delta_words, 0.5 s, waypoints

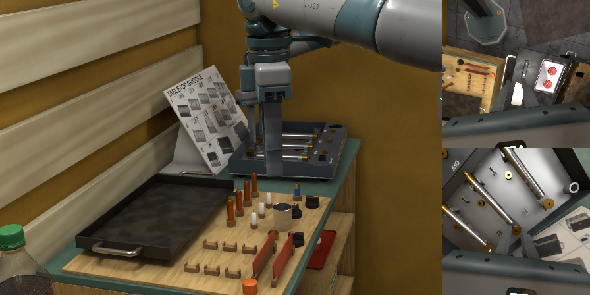R 85 601 1927, 0 100 0, -91 0 -41, 24. L 62 329 908, 0 100 0, 3 0 -100, 28. Base. Camera 1528, -2 31 95, 100 6 0

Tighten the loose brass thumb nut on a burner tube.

R right 0 cw 75 close 24 L right 0 tipaway 0 B500500500
